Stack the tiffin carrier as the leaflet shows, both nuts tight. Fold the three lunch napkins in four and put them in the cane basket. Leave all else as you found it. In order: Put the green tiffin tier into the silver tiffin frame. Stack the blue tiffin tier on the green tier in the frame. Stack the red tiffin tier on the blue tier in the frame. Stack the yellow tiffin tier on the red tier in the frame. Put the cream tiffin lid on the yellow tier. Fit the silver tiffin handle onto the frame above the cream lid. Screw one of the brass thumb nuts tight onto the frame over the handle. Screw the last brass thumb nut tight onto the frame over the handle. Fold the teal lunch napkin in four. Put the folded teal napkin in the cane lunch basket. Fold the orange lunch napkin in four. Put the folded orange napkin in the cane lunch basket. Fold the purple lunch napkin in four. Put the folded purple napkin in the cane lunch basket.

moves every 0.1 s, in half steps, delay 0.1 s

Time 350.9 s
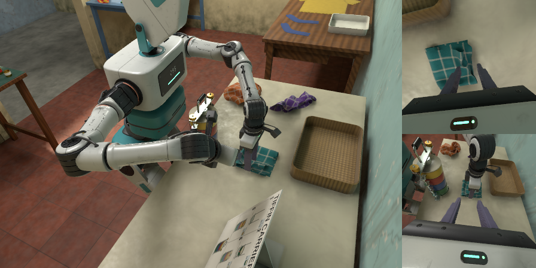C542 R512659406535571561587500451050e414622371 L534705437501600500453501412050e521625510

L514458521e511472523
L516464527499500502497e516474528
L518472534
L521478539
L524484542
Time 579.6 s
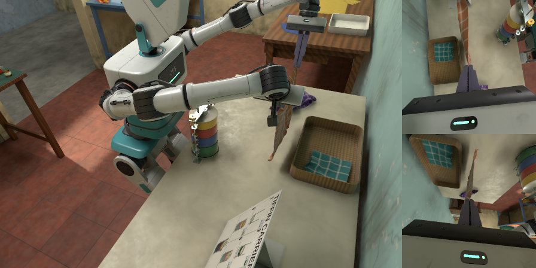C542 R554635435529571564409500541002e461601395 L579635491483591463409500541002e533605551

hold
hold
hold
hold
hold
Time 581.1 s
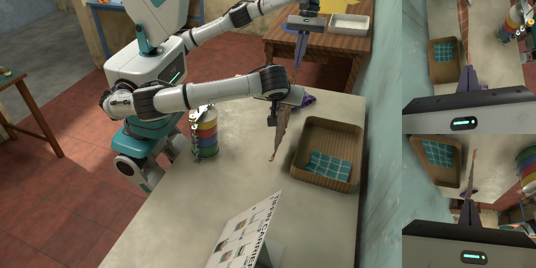C542 R554635435529571564409500541002e461601395 L579635491483591463409500541002e533605551

hold
hold
hold
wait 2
R503504499 L503504499
R505510497 L507510498
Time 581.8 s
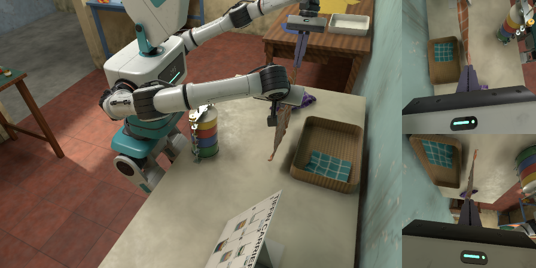C542 R554635434529571564409500541002e461601396 L579635491483591463409500541002e533605551

R512520496 L513520494
R517528493 L515528492
R517536493 L517534493
R515538492 L515536494
R505538497 L505534497
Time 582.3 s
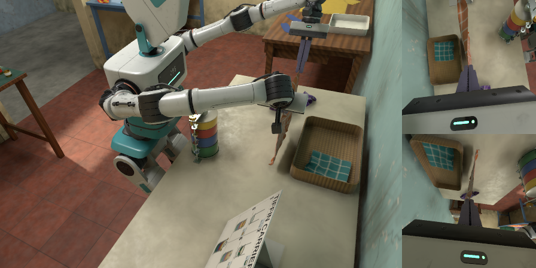C542 R558642433529571564409500541002e465606396 L583642489483591463409500541002e534609548

R493534502 L493532502e508510547
R480526508 L480524510
R468518515 L467516516
R461512516e460486476 L462512519
R460510518e463488479 L460512518500500500500
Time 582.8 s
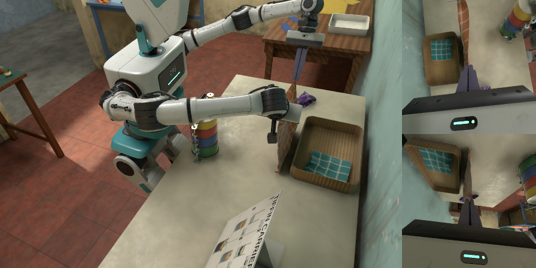C542 R553650435529571564409500541002e457605390 L578649491484592463409500541002e535611564

R460514518e465494480 L460514518
R461518516e464496482 L460518518
R463520515 L463520517
R463522517 L463522517
R463524517 L465524516
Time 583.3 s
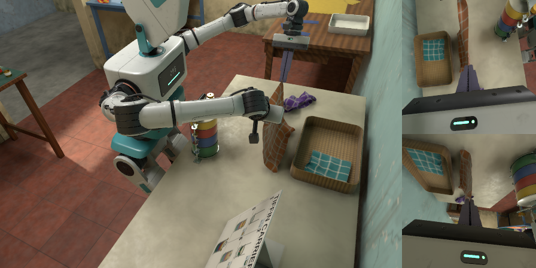C542 R542654440529571564409500541002e448604385 L568654496484592463409501541002e534614579

R463524515 L465524516
R466526514 L465524516
R468528515 L467528516e491510535
R470530515 L470532515e489506532
R470530513 L472534514e490512530
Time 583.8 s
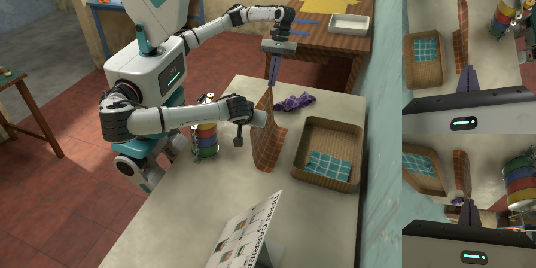C542 R533662444529571564409500541002e440606381 L558661500484592463409501541002e531617589

R473534512 L472534514
R475536511 L475536513
R473538510 L475536511
R475538511 L475538511
R478538510 L480538510
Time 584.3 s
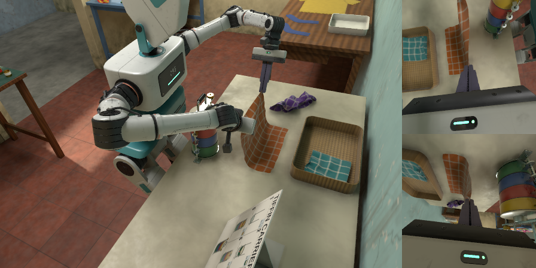C542 R525672447529571564409500541002e436609378 L551671504484592463409501541002e529622596

R481540506 L484538509
R485538506e496526488 L487536506
R487534506 L488534504
R492524504 L492524504
R495516503 L497516503
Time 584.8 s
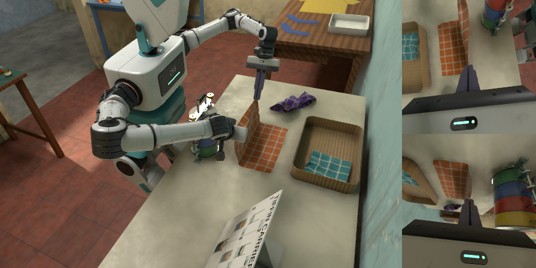C542 R521682449529571564409500541002e435614376 L547681505484592463409500541002e528626599

hold
hold
hold
hold
hold
R505502497 L503502499
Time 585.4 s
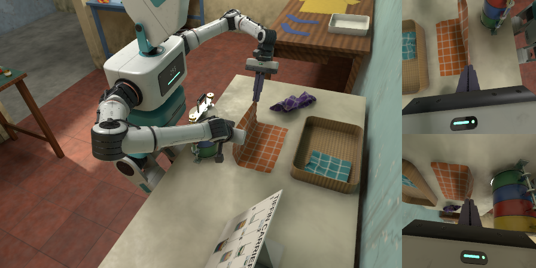C542 R520683450529571564409500541002e435614376 L546682506484592463409500541002e528626599

R510506495 L509506497
R517510493 L520510492
R523512489 L525514487
R528516486 L528518486
R530520487500502500500 L530520487e511502478
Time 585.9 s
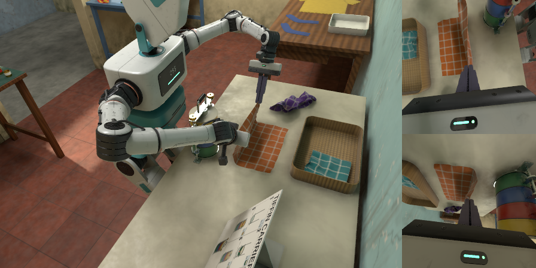C542 R525685447529571564409500541002e440616377 L551685504483592463409500541002e530627596

R530520487 L532522485e512502477
R528522486 L532522485e512504477
R530524487 L532526485
R530524485501502498500 L532526485
R530526485 L532526485
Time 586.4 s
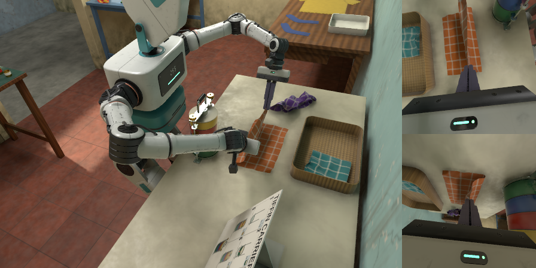C542 R533691444529571564409500542002e446621378 L560691500483592463409500542002e534629589

R528528486 L530528487
R527528488500502500500 L530530487
R528528486 L530530487
R528530486498502499500 L530530487
R527530488 L530532487
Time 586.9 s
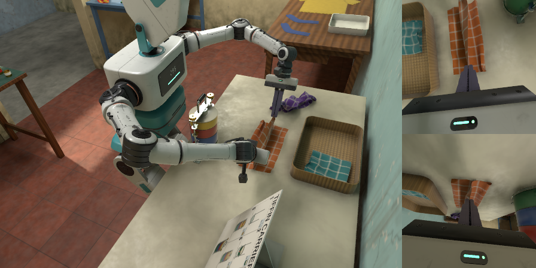C542 R541699440530571564409500543002e453626380 L568699496483591463409500542002e537633581

R525530487500502500500 L527532488
R525530487 L527532488
R523528489500502500500 L525530489e506512475
R520526492 L520528490e506506475
R515518494 L515520492
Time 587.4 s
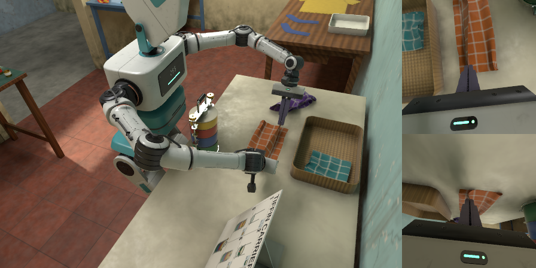C542 R548708437531571564410500544002e459633383 L575708493483592463409500541002e539637574

R510512495 L510512495
L504506499
hold
hold
hold
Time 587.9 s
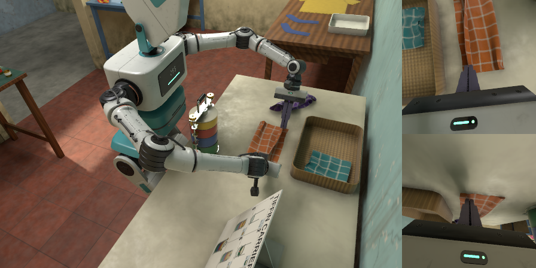C542 R549710436531571564410500544002e460634383 L577710492484592463409500541002e539638572

hold
R503500497500500500510 L503500499500500500510
R508500496500500500518 L508500496500500500518
R508500496 L508500496
R508500496500500500516 L508500496500500500528
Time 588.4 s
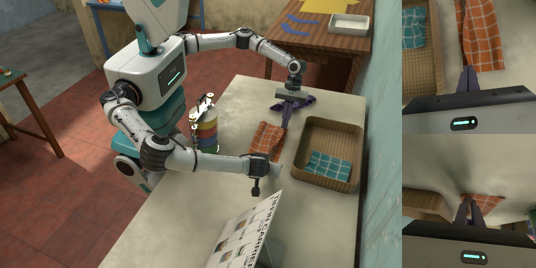C542 R551710435531571564410500544029e460634384 L578710491484592463409500541029e539638571

R508500496 L509498497
R508500496 L508498496
L505500497
R502500501 L503500497
R507500498 L506500496
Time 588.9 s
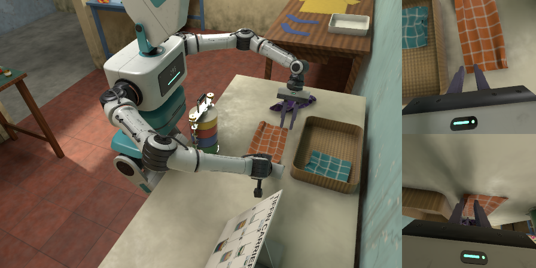C542 R552710435531571564410500544030e461635385 L580710491484592463409500541030e539638569

R512498496 L510500495
R515496494 L515498494
R515494494 L513494494
R508494494 L508492496500496500500
R503492499 L504492499502492501500
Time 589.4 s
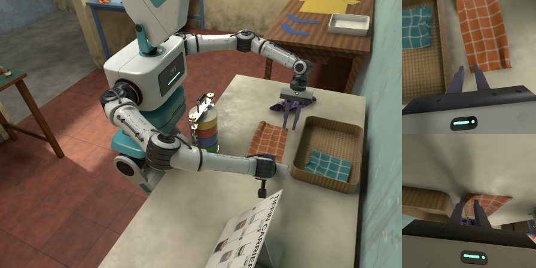C542 R555709433531571564410500544030e464636386 L583709489484591463408500540030e540639566

R500486500 L501488503504486501500
R498484499500502500500 L499484502506480502503
R498480499 L499482504508474503500
R496474499498500499503 L494480504508472503500
R496470499494492492500 L494480504508470503500
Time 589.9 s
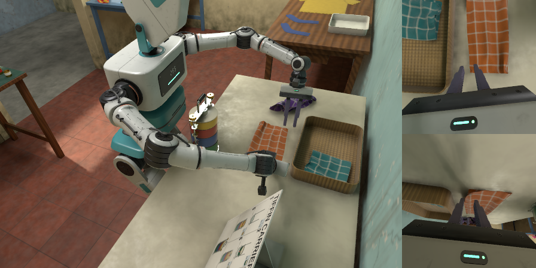C542 R555703433531571563410500544030e462632386 L583705490490593465402497521030e539635569

R496468499491482482500 L494480506509470505500e497474508
R494466498490476478500 L492482506509470505500e495470509
R492466497489476477504 L489484507509470503500
R492466497487474477500 L489484509509470503500
R492466497487474477500 L489484509509468503500
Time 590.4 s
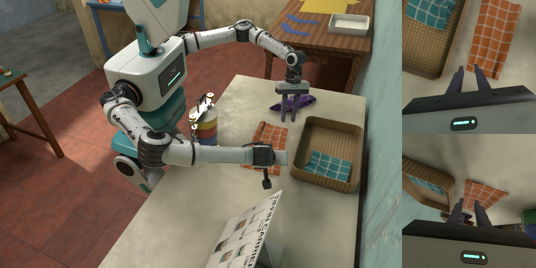C542 R553694433533571563406523524034e458629383 L580700492496596471401493491033e538628571

R491470497489474477500 L489488509509468505503
R491468497489474475500 L487490508507470504500
R489470496487474475500e482484492 L487492508509470503500
R487472496487474477503e484484492 L487492508509468503504
R487474496487474477500 L485494508509470503500
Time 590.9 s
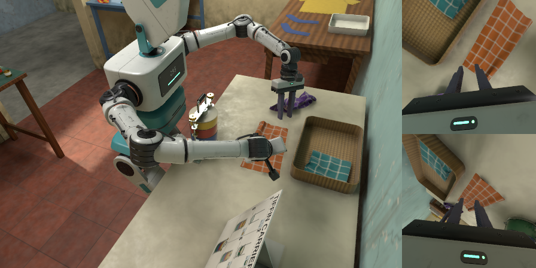C542 R550686432534571562411546496034e454626381 L577697494501598479408492461037e537623572

R487474494487474477500 L484496509509470503500
R487474494487474477500 L484496509507468504500
R487474494487474477505 L484498509507468504500
R485478493487474477500 L484500509509470503500
R485478493489474477500 L485502508509470503503e497484489
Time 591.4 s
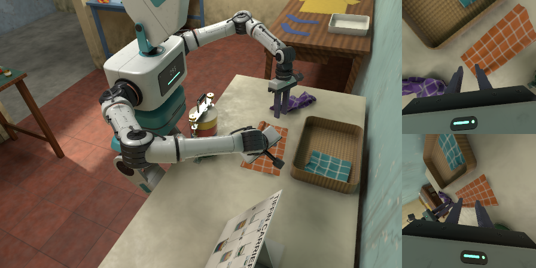C542 R546679430534571562429562468039e449625378 L572696497503599487425494435037e537619571

R484480491487476477500 L485504506509470503500e498486487
R484480492487476477500 L485504506509470503500e498488487
R484480492487474477500 L485506508507470504500e500492487
R484482492487474477503 L487508506507470504500
R484482491487474477500 L490508505508474503500
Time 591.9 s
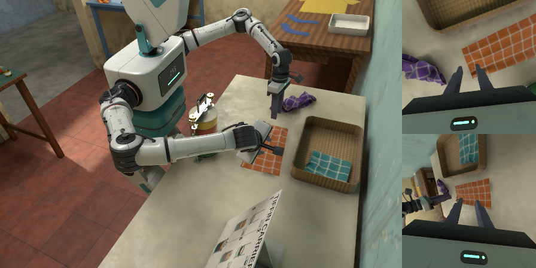C542 R542673428536571561455570445039e443625376 L568698498502600496447497415040e537616568

R485482489486474479500 L491506503508478503500
R485484489486474479500 L493506502504484501500
R482484490487474477500 L497504501502492501500
R483486488487474477500 L499502502502496501500
R483486488487474477500
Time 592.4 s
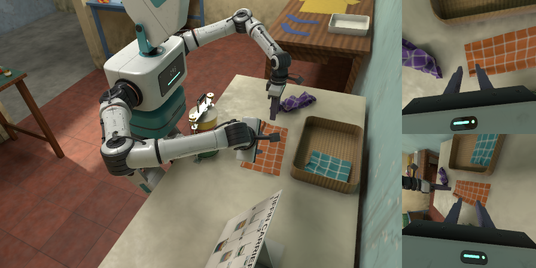C542 R537668424536571560487568428042e438626374 L567699499501600500459500409040e537616566

R483488488486474479500
R484488486486474479503
R484488486487474477500
R482490484487476477500
R482490484484476478500
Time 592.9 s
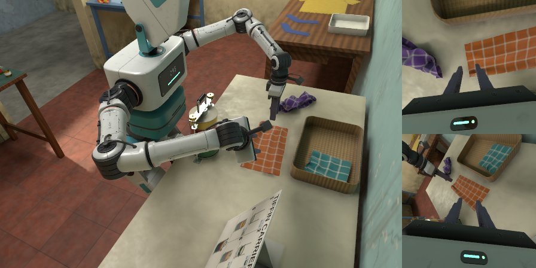C542 R533665420538571560520557420045e433627372 L567699499501600500459501409040e537616566

R484490484484474478500
R484488484486474479500
R485490482486474479500e486498497
R485490482485474476500e486496497
R485492480485474476503
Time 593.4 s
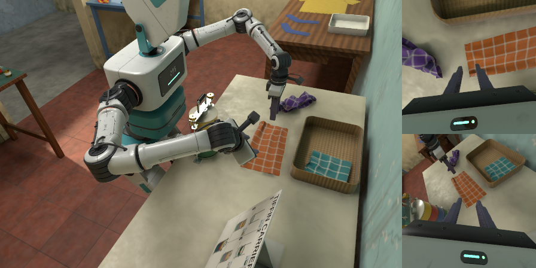C542 R528662415538571559551537422045e428628371 L567699499501600500459500409040e537616566

R485494480486474479500
R485494480486476479504
R487492481486476479500
R489492482487478481500
R491496482489480484500
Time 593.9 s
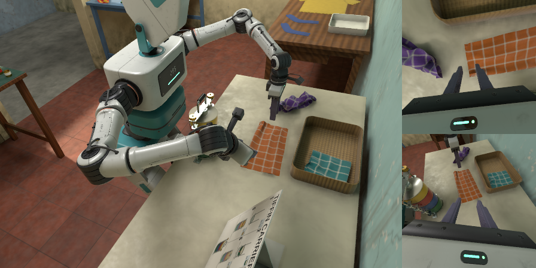C542 R525660410539571559573514434049e425629371 L567699499501600500459501409040e537616566

R491496482488482485500
R492496485491486489500
R495498490493488489500
R497500495496492492500
R497500497497496497500
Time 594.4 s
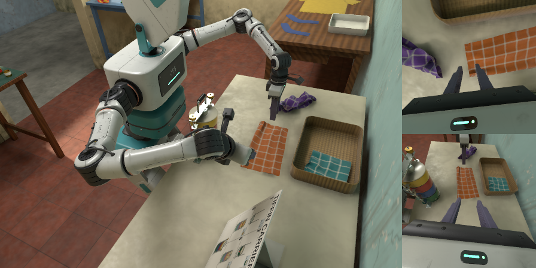C542 R523659407540571559582501443049e423630371 L567699499501600500459501409040e537616566

R499498497
hold
hold
hold
L498504499
L499512497
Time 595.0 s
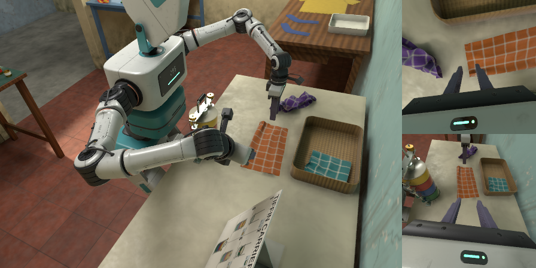C542 R523659406540571558583500444049e423630371 L567700499501600500459501409040e537616566

L501522496497500501500
L501530496
L501536496497498501500
L502538494
L502534494
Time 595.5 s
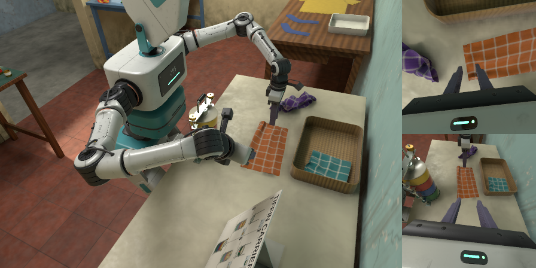C542 R523659406540571558583500444049e423630371 L567709498500600499459499409040e538621565

L501526496498500499500
L500520500e501502498
L500516500
L501512498
L500510500
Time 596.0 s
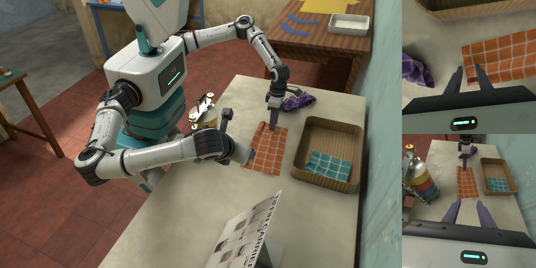C542 R523659406540571558583500444049e423630371 L567714497500600498459498409040e538623564

L500508500
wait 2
L500504500500500500497
L498504499
L499504497499500502492
L497504495
L497504495500500500493
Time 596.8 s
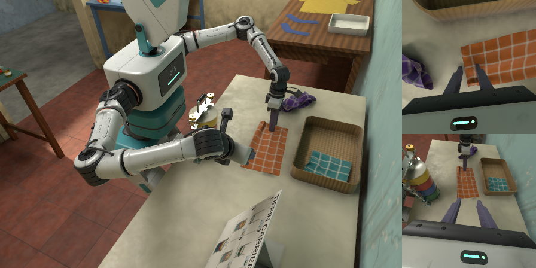C542 R523659406540571558583500444049e423630371 L567714497499600497460497409032e539623564

L497504495
L497504495500500500494
L496504494
L495504496499500502496
L495504496
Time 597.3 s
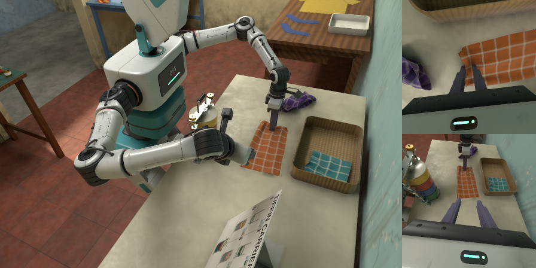C542 R523659406540571558583500444049e423630371 L566714495499600496460497409018e539624563

L497504497500500500495
L496504494
L496504494499500502494
L496504494499500502494
L497504497500500500495
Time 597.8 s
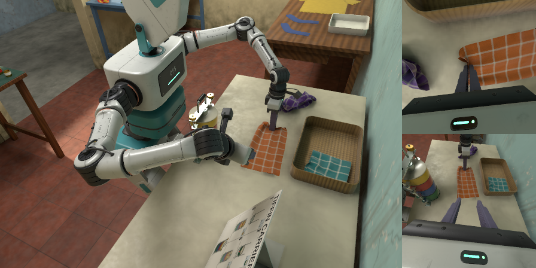C542 R523659406540571558583500444049e423630371 L566714494499600496460496409004e539624563

L497504495
L497504497
hold
L498504499
hold
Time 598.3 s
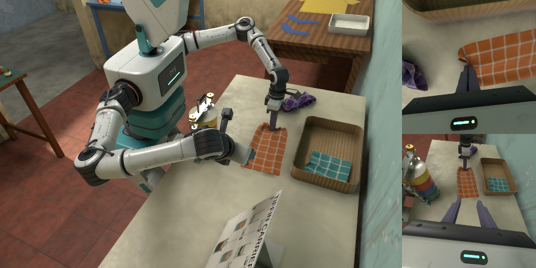C542 R523659406540571558583500444049e423630371 L565714493499600496460496409003e539624562

hold
L498498499
L497492497
L495480490502500501500
L492470485
L491464482
L490462480503500499500
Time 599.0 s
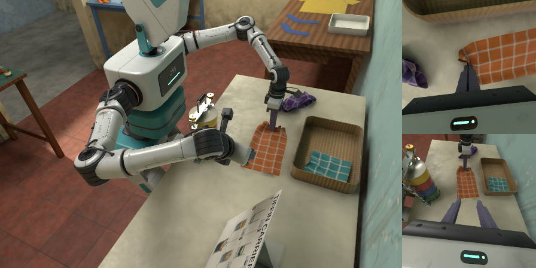C542 R523659406540571558583500444049e423630371 L564709490499600497460496409003e538621560

L489460475
L486460472e493474477
L487460470
L487460470503500499500
L485462468
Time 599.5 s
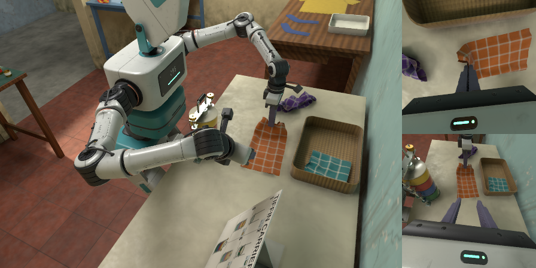C542 R523659406540571558583500444049e423630371 L561698483499600498460498408003e537615553

L482464465
L482464465
L483464463
L483470463503500499500
L484474465
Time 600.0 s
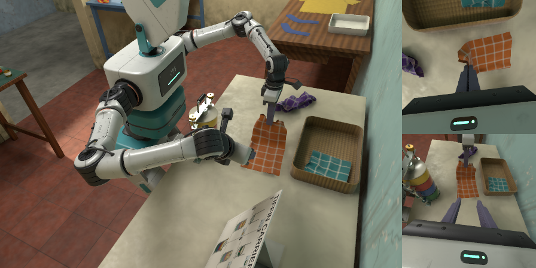C542 R523659406540571558583500444049e423630371 L556687472500600499460500408003e534612544

L488482473
L491488482e492490480
L497494491
L499498497
hold
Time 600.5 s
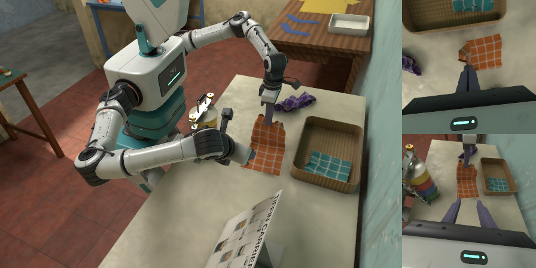C542 R523659406540571558583500444049e423630371 L554684468501600500460500409003e532610540

hold
hold
hold
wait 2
L498502493
L494504487
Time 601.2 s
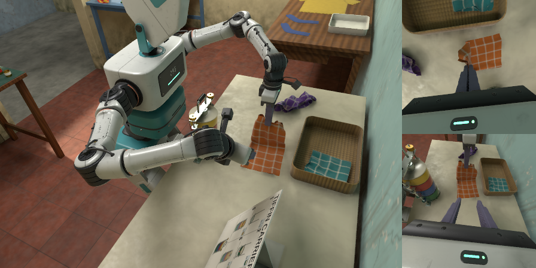C542 R523659406540571558583500444049e423630371 L554684467500600500460500409003e532610539

L489506477
L487510470
L485516468
L485520468
L484522467
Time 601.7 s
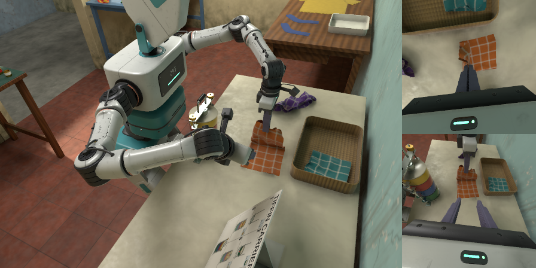C542 R523659406540571558583500444049e423630371 L550688460500600500460500409003e531613532

L484524467
L484528467
L485530468
L485532470e488512466
L485534470
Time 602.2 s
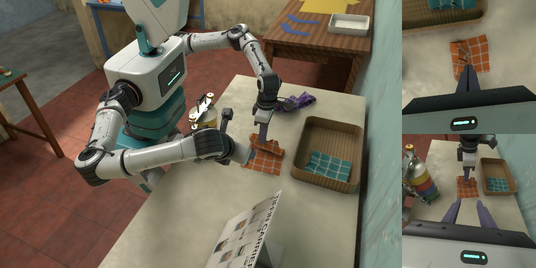C542 R523659406540571558583500444049e423630371 L545697450500600500460500409003e528617523

L486534472
L487534475
L489534475
L490532480
L492526485
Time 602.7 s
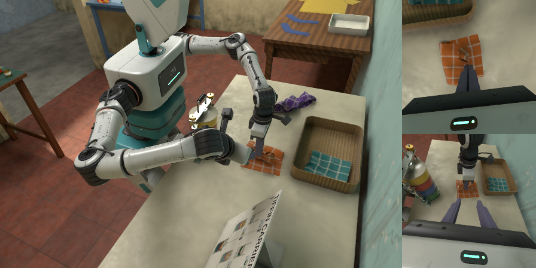C542 R523659406540571558583500444049e423630371 L542706443500600500460500409003e526624516

L497516491
L497508495
hold
hold
hold
L501504498
